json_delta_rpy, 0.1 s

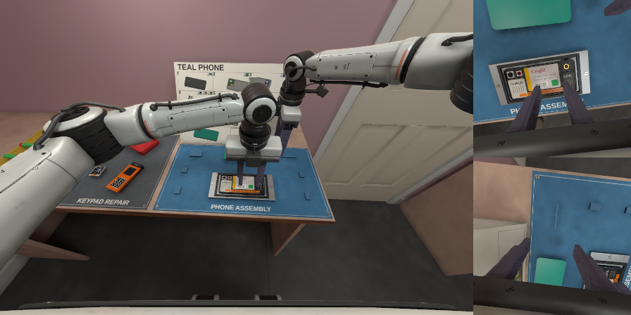R 579 -156 74, 0 0 -100, -100 9 0, 83. L 423 -39 60, 0 0 -100, -5 -100 0, 42. Base. Head 0 48. Camera 149 0 472, 67 0 -74, 0 -100 0

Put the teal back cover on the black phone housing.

{"right": {"position": {"x": 1.1, "y": 22.6, "z": -4.3}}, "left": {"position": {"x": -0.8, "y": 21.9, "z": 5.4}, "grip": 0.35}}
